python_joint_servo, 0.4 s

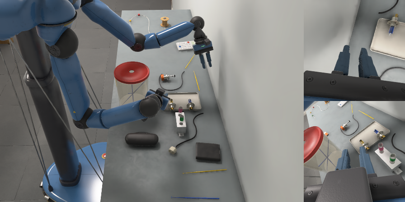R joints 17 -2 123 67 -103 -47, 444 -118 226, 27 85 -44, 89 -40 -23, 24. L joints 5 38 76 25 -97 95, 695 170 186, 27 -40 -88, -96 -11 -24, 23. Torso joints 693. Base. Camera 380 -1155 1096, 1 75 -66, 100 -2 0
right.servo_j([0.296, -0.031, 2.144, 1.166, -1.791, -0.816])
right.gripper.move(0.024)
left.servo_j([0.079, 0.655, 1.318, 0.440, -1.698, 1.663])
left.gripper.move(0.023)
torso.move(0.693)
base.move(0.000, 0.000, 0.000)

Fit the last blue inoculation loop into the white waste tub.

right.servo_j([0.414, 0.098, 2.013, 0.958, -1.824, -0.735])
left.gripper.move(0.024)
